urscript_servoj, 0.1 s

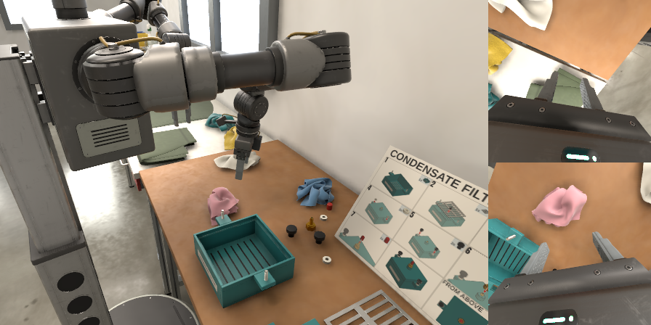R joints 94 22 -109 121 -65 -3 -128, 405 -114 976, -6 12 -99, 70 71 4, 84. L joints 113 37 -133 135 -57 -6 94, 381 277 1004, 0 0 -100, -100 -8 0, 43. Torso joints 831. Base. Camera -50 -816 1454, 48 73 -48, 83 -55 0
servoj([1.6381, 0.3771, -1.9085, 2.1035, -1.1360, -0.0533, -2.2422]) # right
rq_move(60) # right
servoj([1.9675, 0.6474, -2.3212, 2.3578, -0.9967, -0.1086, 1.6436]) # left
rq_move(155) # left
set_torso([0.831])
set_base([0.000, 0.000, 0.0000])

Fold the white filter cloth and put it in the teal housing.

servoj([1.6271, 0.3776, -1.8868, 2.0575, -1.1253, -0.0350, -2.1084]) # right
rq_move(70) # right
servoj([1.9314, 0.6408, -2.2833, 2.3171, -1.0184, -0.0997, 1.5848]) # left
rq_move(159) # left
set_base([0.000, 0.000, -0.0004])
